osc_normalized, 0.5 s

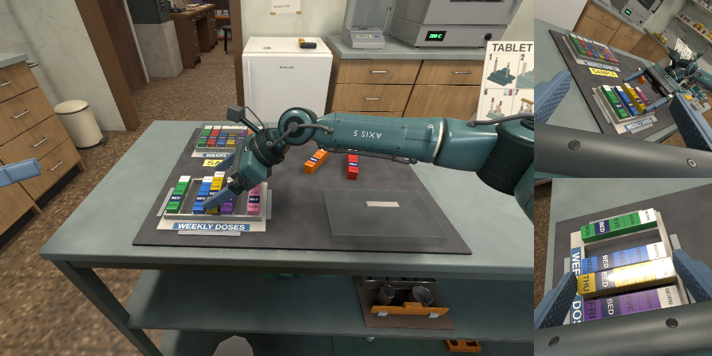R 509 49 859, 11 76 -64, 99 -14 0, 104. L 450 312 967, 62 -78 -7, -70 -60 39, 110. Base. Camera 115 -10 1185, 77 -9 -63, -12 -99 0

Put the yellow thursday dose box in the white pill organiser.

[-0.001, 0.006, -0.085, 0.000, 0.000, 0.000, -1.00, 0.000, 0.000, 0.000, 0.000, 0.000, 0.000, -1.00, 0.000, 0.000, 0.000]
